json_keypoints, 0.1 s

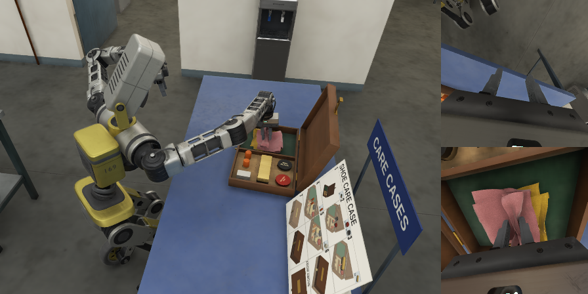R 624 -206 44, 10 -11 -99, -67 72 -15, 21. L 363 245 162, 17 -11 -98, 56 83 0, 50. Base. Camera -318 -983 1037, 49 57 -66, 78 -63 3
{"right": {"points": [611.7, -192.1, 162.5, 637.3, -220.5, 46.9, 610.0, -191.2, 40.8]}, "left": {"points": [343.0, 259.0, 279.3, 382.4, 274.4, 161.7, 343.3, 216.4, 161.8]}, "base": [0.0, 0.0, 0.000]}

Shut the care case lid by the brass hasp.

{"right": {"points": [611.9, -192.7, 177.4, 638.1, -221.2, 62.1, 610.8, -191.9, 55.8]}}
